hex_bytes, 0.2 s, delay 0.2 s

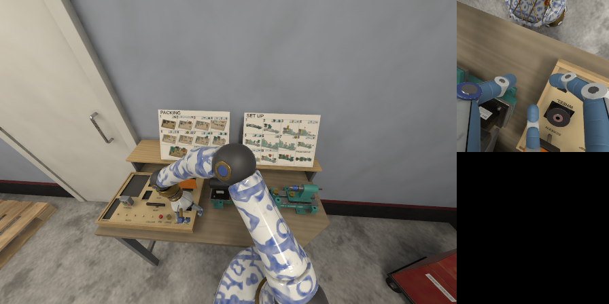R -157 671 326, 31 95 -3, -92 31 25, 51, tips 0 -34 147, 29 17 147, -29 17 147. Base. Head 4 42. Camera 812, 0 67 74, 100 0 0

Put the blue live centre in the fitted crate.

7745AF8A58EE83B5A2A2D800800800800800800800800800800800800800800
